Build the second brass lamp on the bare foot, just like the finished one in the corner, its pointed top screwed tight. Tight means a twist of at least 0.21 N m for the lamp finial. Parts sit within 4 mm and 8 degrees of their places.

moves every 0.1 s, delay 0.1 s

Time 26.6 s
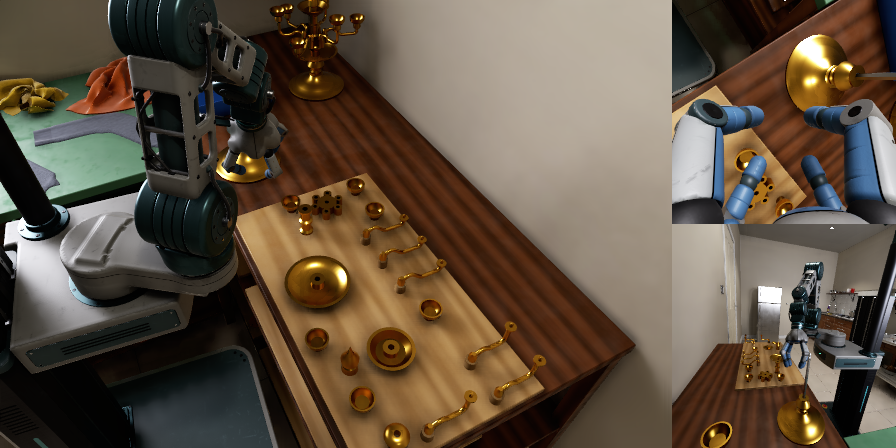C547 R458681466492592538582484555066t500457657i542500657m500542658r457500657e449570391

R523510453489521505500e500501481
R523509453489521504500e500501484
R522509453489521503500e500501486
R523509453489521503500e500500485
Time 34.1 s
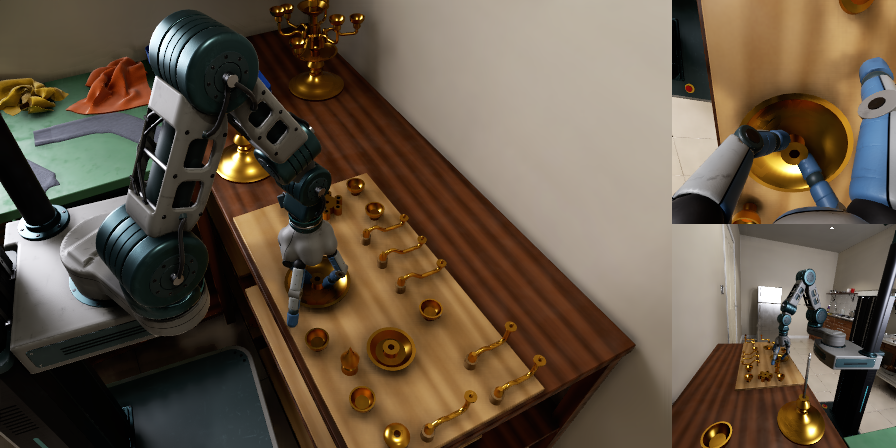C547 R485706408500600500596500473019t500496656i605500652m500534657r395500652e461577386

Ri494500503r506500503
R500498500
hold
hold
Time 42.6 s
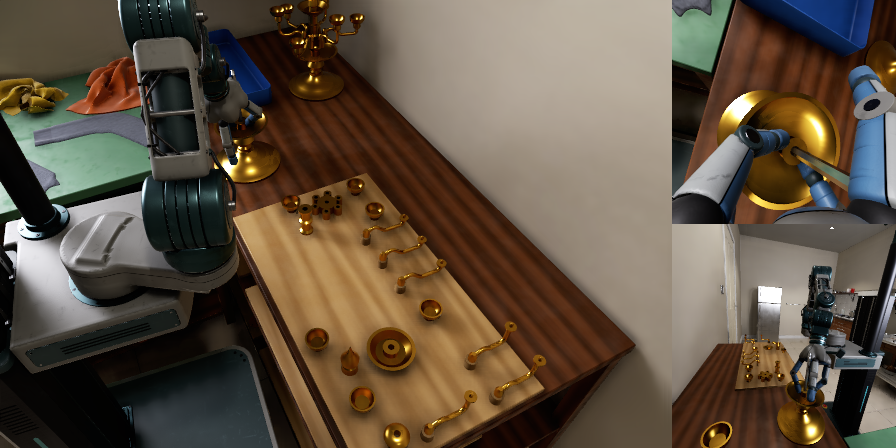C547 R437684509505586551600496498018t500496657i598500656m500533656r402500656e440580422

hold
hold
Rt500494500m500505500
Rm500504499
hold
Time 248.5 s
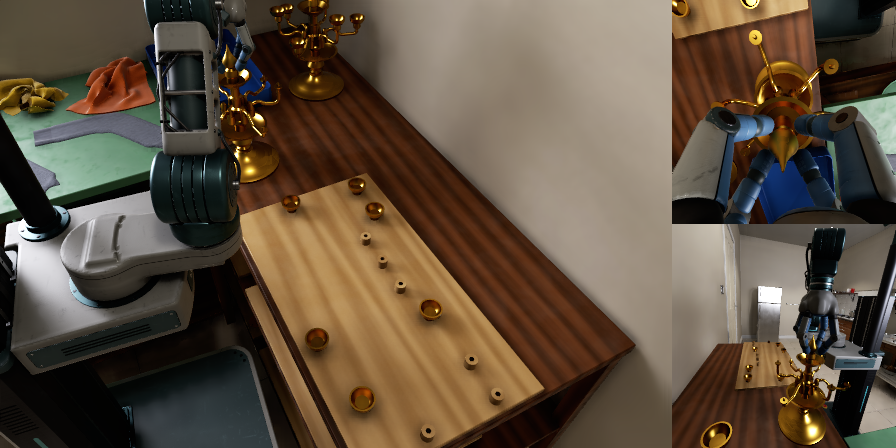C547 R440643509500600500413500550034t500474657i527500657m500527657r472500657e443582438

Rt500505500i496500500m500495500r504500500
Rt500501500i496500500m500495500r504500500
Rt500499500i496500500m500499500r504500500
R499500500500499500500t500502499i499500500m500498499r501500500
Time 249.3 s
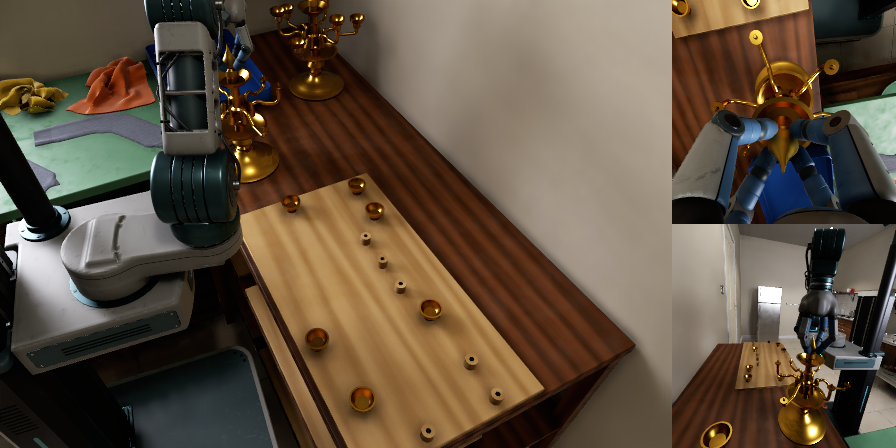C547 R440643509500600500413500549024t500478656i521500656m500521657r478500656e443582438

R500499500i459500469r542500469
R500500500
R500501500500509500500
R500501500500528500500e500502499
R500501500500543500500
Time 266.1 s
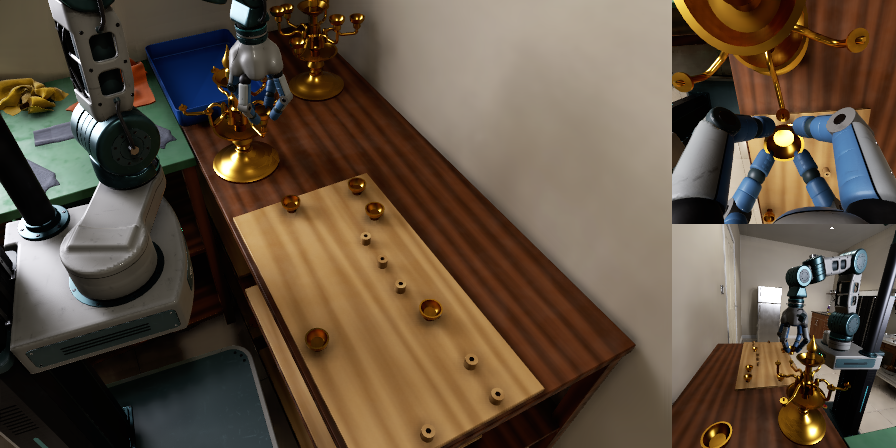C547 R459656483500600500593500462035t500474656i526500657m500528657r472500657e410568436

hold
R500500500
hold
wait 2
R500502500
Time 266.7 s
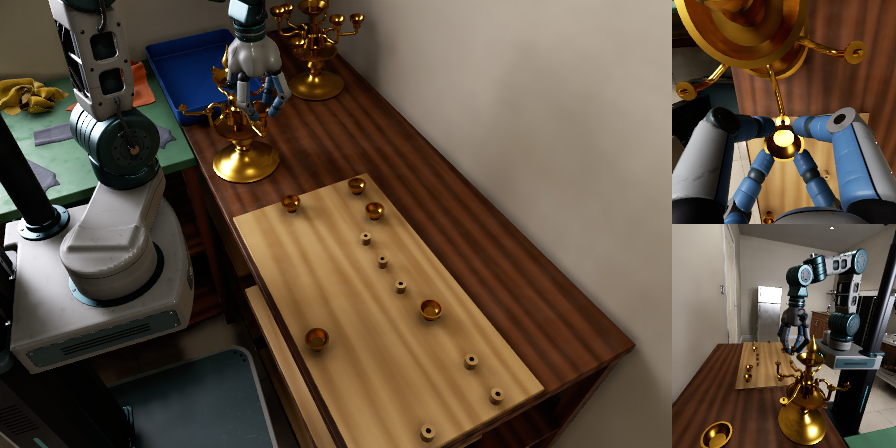C547 R458656484500600500592500462035t500474656i526500657m500528657r472500657e410568436

R500504500
R500505500500500499500
R500505500t500529484m499455468r545500468
R499505499m499455468
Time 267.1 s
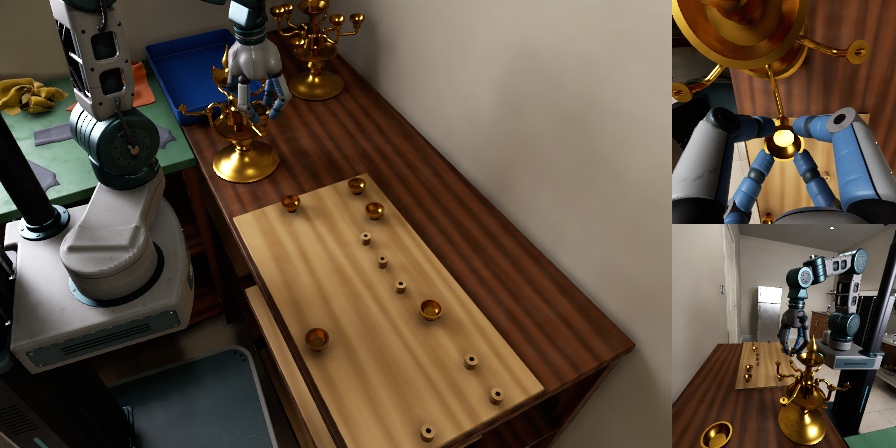C547 R458658484501600500592499462035t500474656i526500657m500528657r472500657e410568436

R499505499m499455468
R500505500m499455468
R500505500m499455468
R500505500m499455468
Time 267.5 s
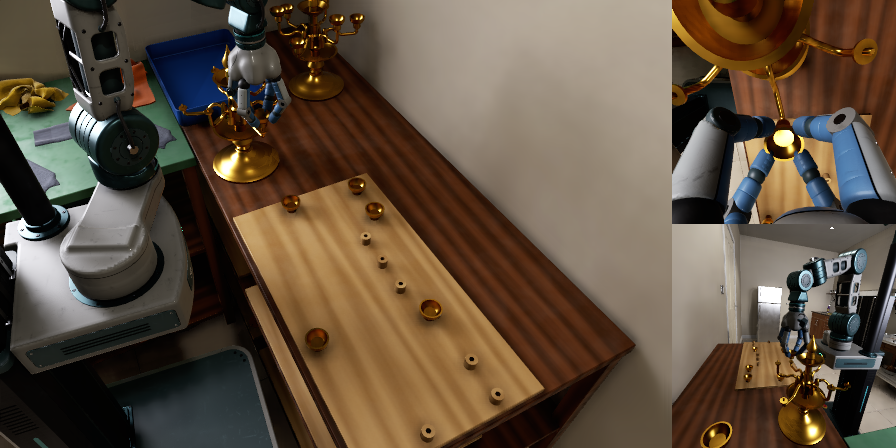C547 R458661484501600500592499462035t500474656i526500657m500528657r472500657e410568437

R500505500i456500468m499455468
R500505500m499455468
R500505500m499455468
R500505500m499455468
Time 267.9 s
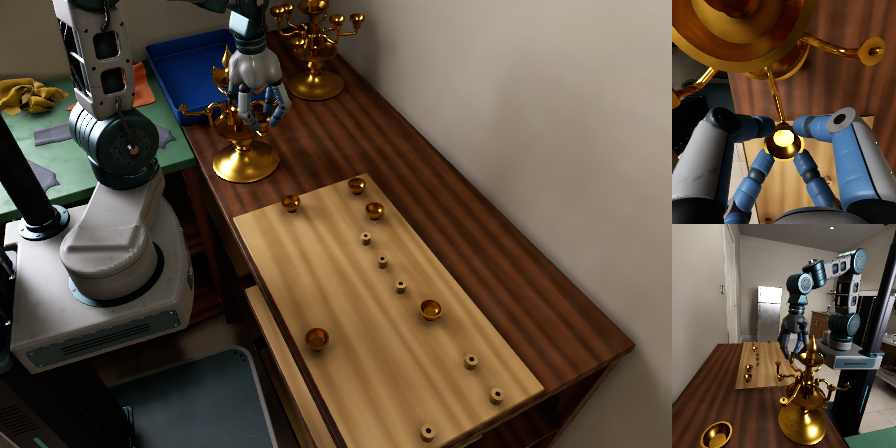C547 R458663484501600500592499462035t500474656i526500657m500528657r472500657e411568437

R500505500m499455468
Rm499455468
R500499500m499455468
Rm498455468
R500500500m498455468
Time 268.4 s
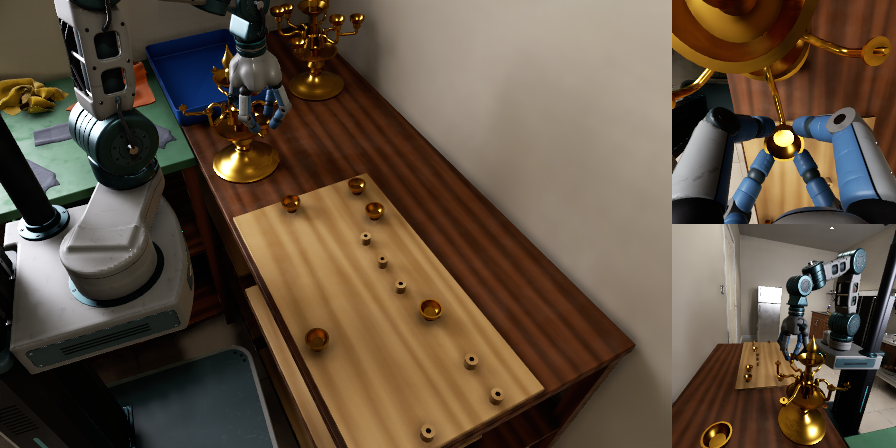C547 R458664484501600500592499462035t500474656i526500657m500528657r472500657e411568438

Rm498455468
Rm498455468
Rm498455468
Rt500522489i465500478m499464478r536500478
R500500499t500508497i487500494m499487494r513500494
Rt500499500i501500500m500501500r499500500
Rt500497500i503500500m500503500r497500500
Rt500495500i504500500m500504500r495500500
Rt500490500i510500500m500509500r491500500
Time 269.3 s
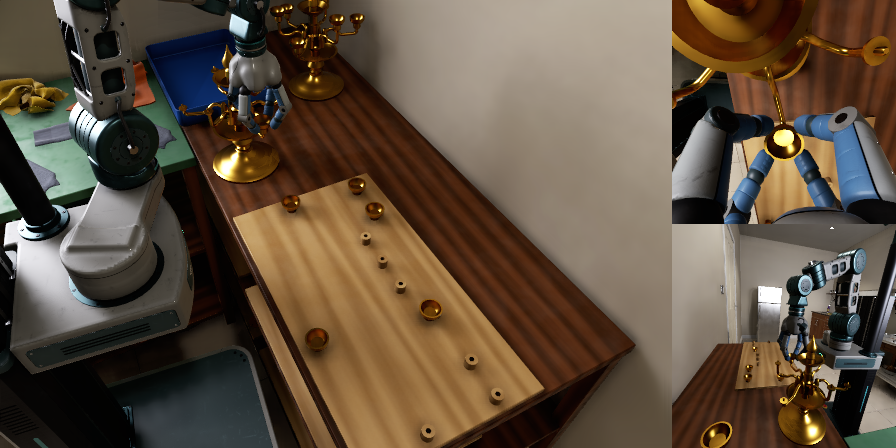C547 R458664484501600500592499462042t500470657i530500657m500531658r469500657e411568438

hold
R500500500m500505500r495500500
Rt500498501
hold
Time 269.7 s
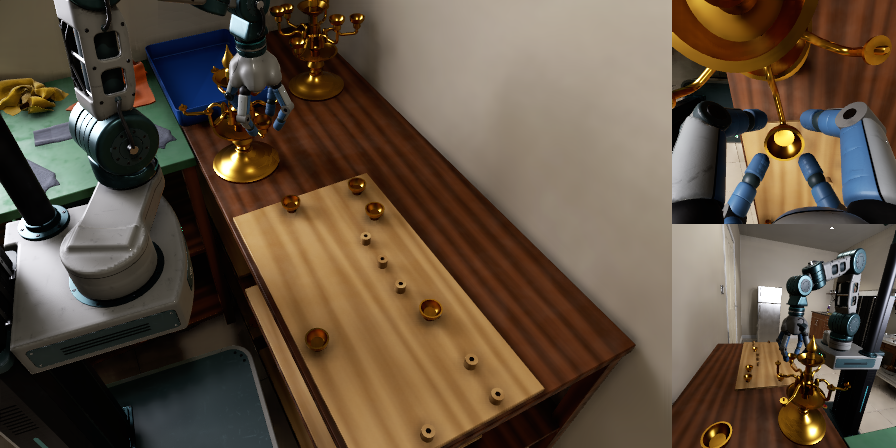C547 R458664484501600500592499462058t500461658i539500657m500538658r461500657e411568438

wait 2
R500499500
R500495500
R501489499
R504481496500502500500
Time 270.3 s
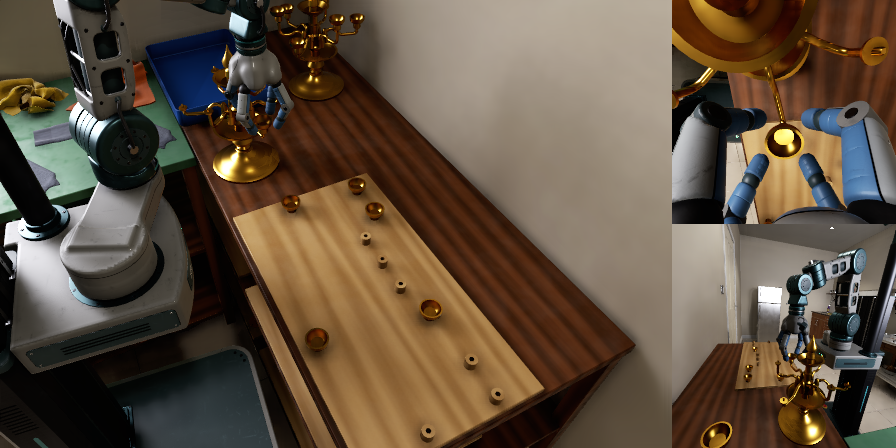C547 R458662484501600500592499462058t500461658i539500657m500538658r461500657e410568437

R509477490500505500500
R519484478500508500500
R530494467500511500500
R536505461500512501500
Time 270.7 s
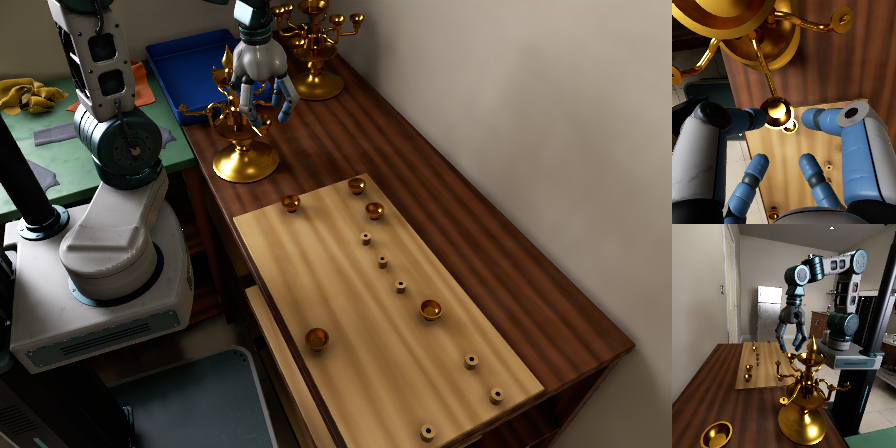C547 R468655473501600501587499450058t500461658i539500657m500538658r461500657e411568433

R537512459500513501500
R536517459500513500500
R536519460500513500500
R536520460499513500500
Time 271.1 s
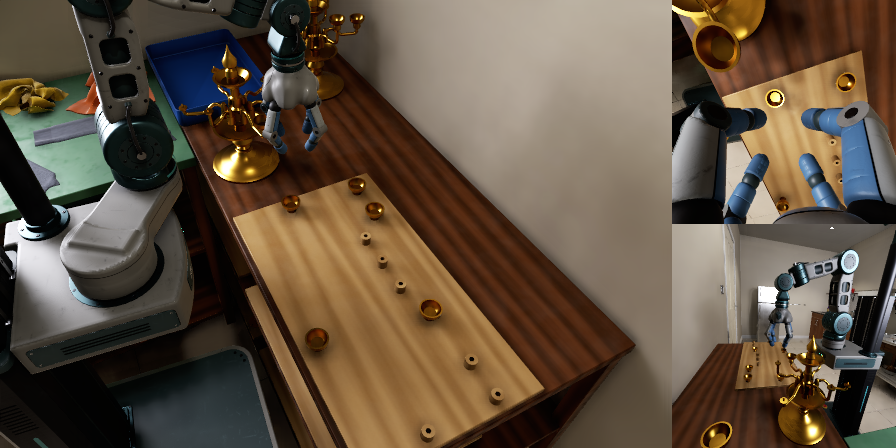C547 R481662458500600501577501436058t500461658i539500657m500538658r461500657e420568432

R536519460499513500500
R535519460500513499500
R535519460500513499500
R535519460500513500500
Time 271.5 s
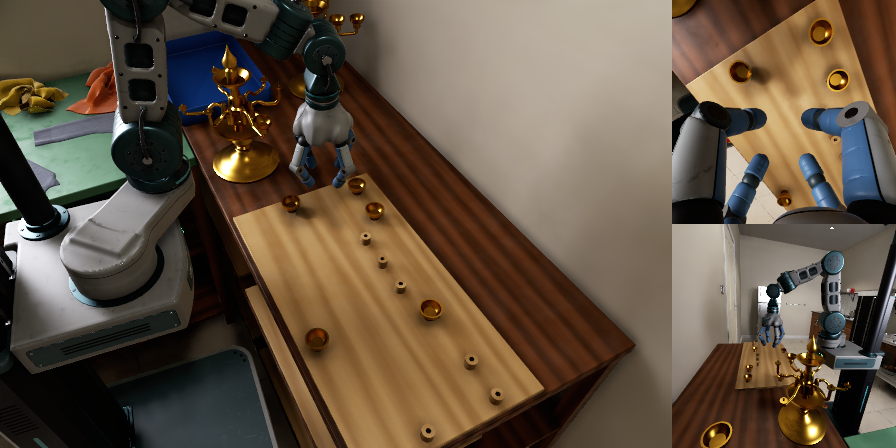C547 R496670441500600501563500423058t500461658i539500657m500538658r461500657e435569430

R536519460500513500500
R536519460500513499500
R536519460500513499500
R535519460499513499500
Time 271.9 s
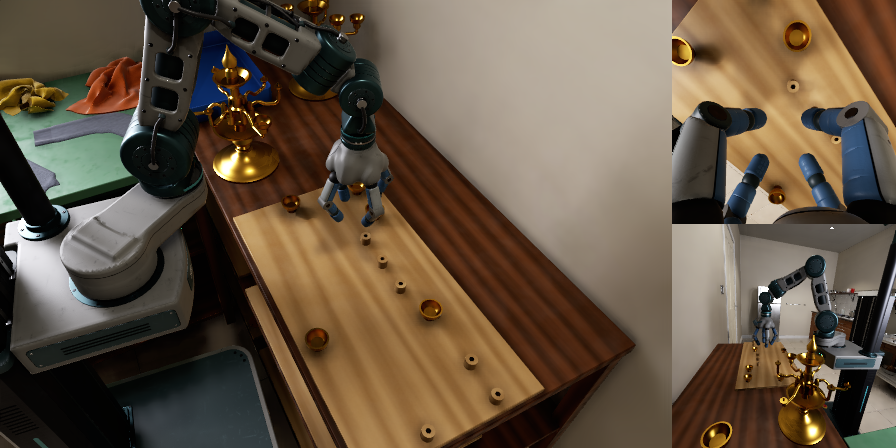C547 R512678424500600501547501412058t500461658i539500657m500538658r461500657e452573424

R536520460499513499500
R535520461500513500500e538518481
R536519460500512500500
R535519460500512499500
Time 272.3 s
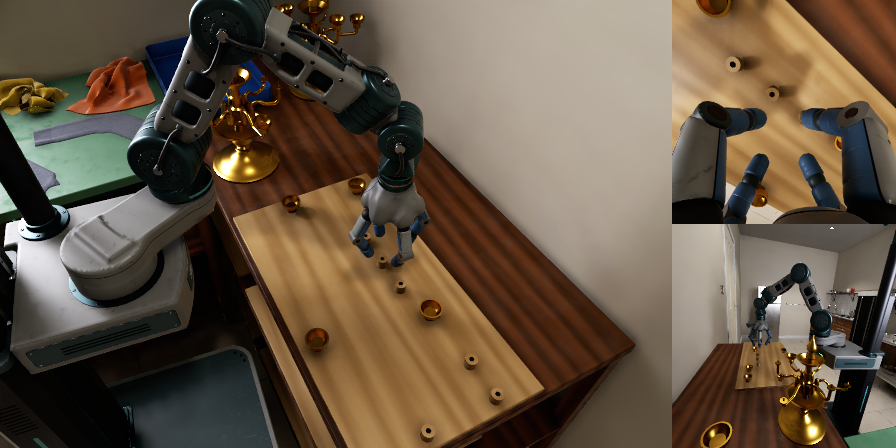C547 R527687407499600500530501405058t500461658i539500657m500538658r461500657e469580415

R534518462500513499500
R530516467500511499500
R525513472499509499500
R518510480499505499500
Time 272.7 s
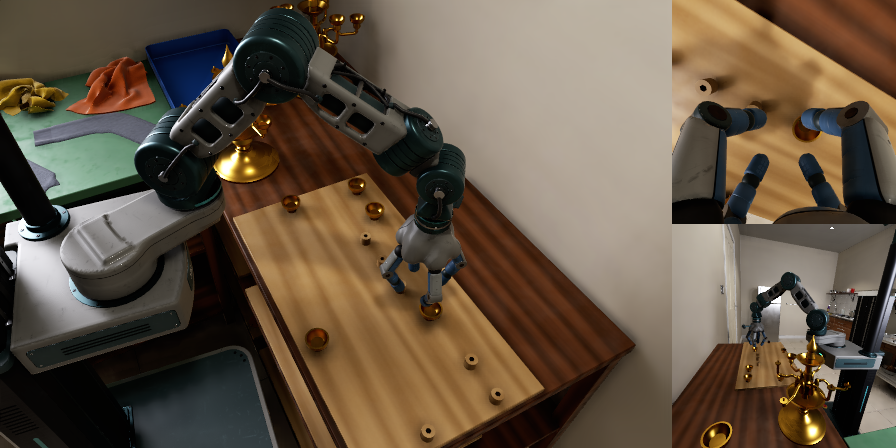C547 R541694391499600500513500401058t500461658i539500657m500538658r461500657e482588405

R512507487500502499500
R506503494
R502500498
hold
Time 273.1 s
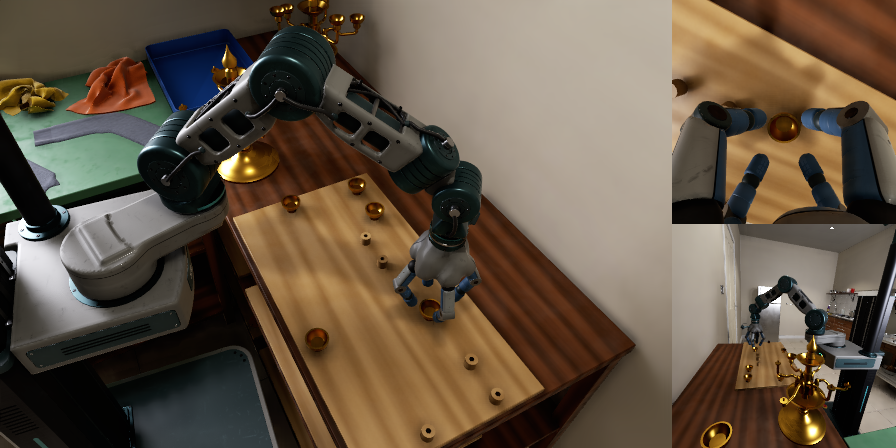C547 R543695389500600500512500401058t500461658i539500657m500538658r461500657e485590403

R500500500
hold
R500503500
R500508500
R500513500
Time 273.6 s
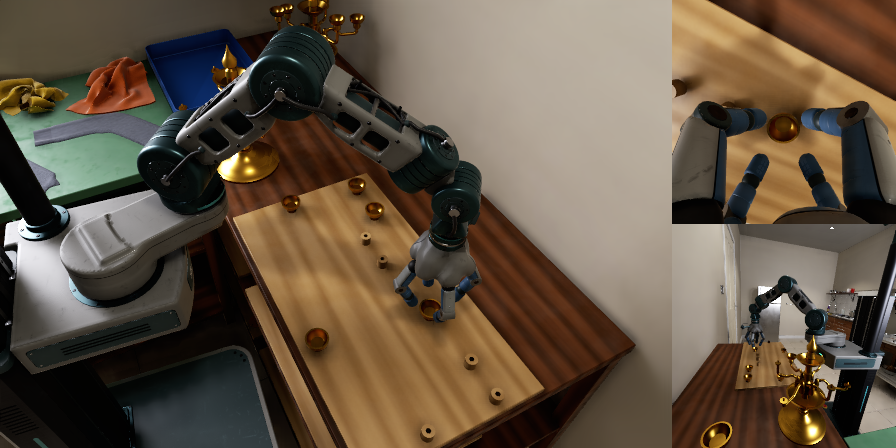C547 R543696389500600500512500401058t500461658i539500657m500538658r461500657e485591403

R500517500
R500516500
R500512500
R500506500
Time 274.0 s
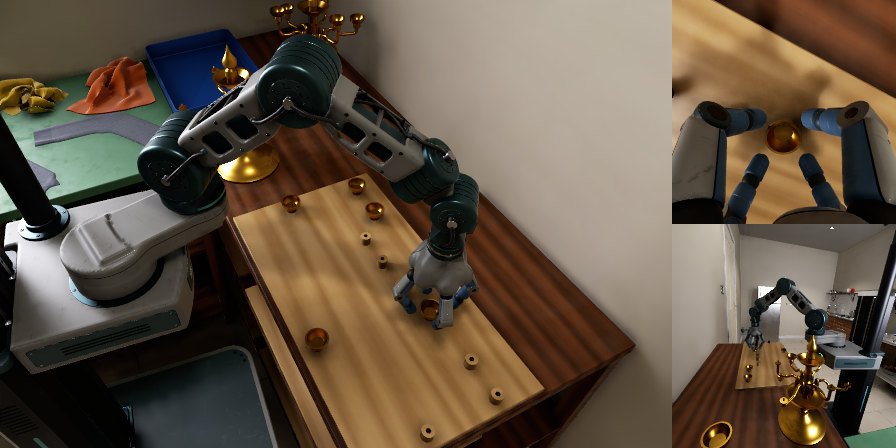C547 R543703389500600500512500401058t500461658i539500657m500538658r461500657e488594402

R500502500
hold
hold
Rt500506500i495500500m500495500r505500500
hold
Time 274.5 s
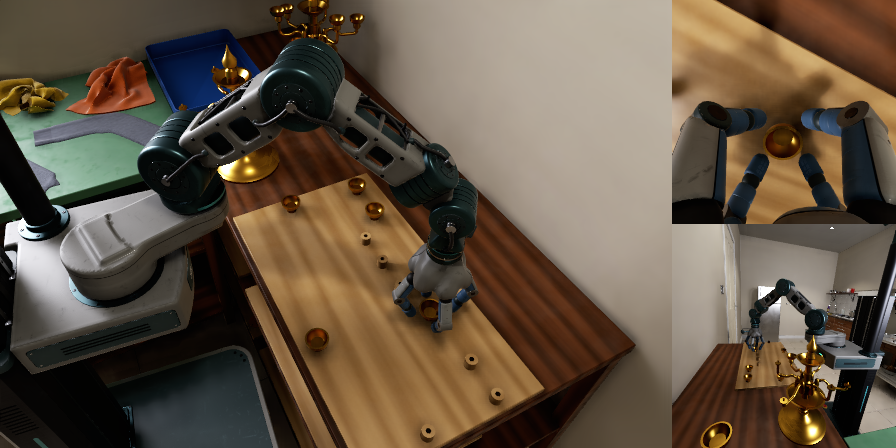C547 R543704388500600500512500401056t500462658i538500657m500538658r462500657e488594402

Rt500506500i495500500m500495500
Rt500506500i495500500m500495500r505500500
Rt500506500i495500500m500495500r505500500
Rt500506500i495500500m500495500r505500500
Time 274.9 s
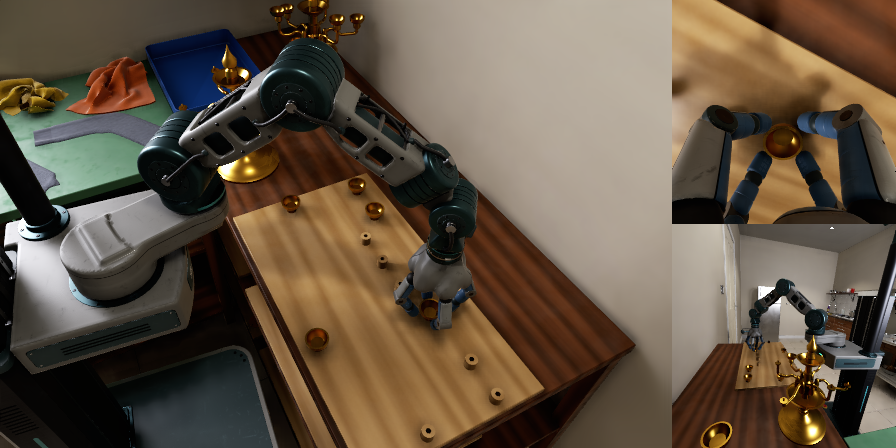C547 R543704389500600500512500401042t500470658i532500657m500531658r468500657e488594402

Rt500503500i495500500m500495500r505500500
Rt500500499i495500500m500500499r499500500
R500499500t500507497i492500497m500491496r508500497
R500495500t500520491i475500487m500472486r527500487
R499490501t500525487i467500480m500464480r536500480
